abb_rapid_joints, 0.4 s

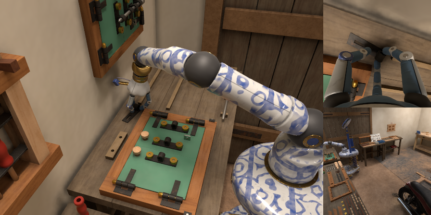R joints -9 60 -50 72 54 60 57, 659 -171 826, 19 0 -98, -22 -97 -5, 32, tips 0 -24 147, 21 12 147, -20 12 147. Torso joints 464. Base. Camera 273 645 1557, 24 -73 -64, -95 -30 -1
MoveAbsJ [-8.6,60.3,-49.6,71.5,54.5,60.1,56.5], vmax, fine, tool0;
g_MoveTo 31.9;
Set_thumb [0.0,-24.4,147.0];
Set_index [20.6,11.7,147.2];
Set_middle [-20.4,12.1,146.9];
Set_torso [464.1];
Set_base [0.0,0.0,0.0];

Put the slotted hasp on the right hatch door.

MoveAbsJ [-8.6,60.3,-49.6,71.4,54.5,60.0,56.5], vmax, fine, tool0;
g_MoveTo 21.4;
Set_thumb [0.0,-18.4,147.0];
Set_index [14.6,8.7,147.2];
Set_middle [-15.4,9.1,146.9];
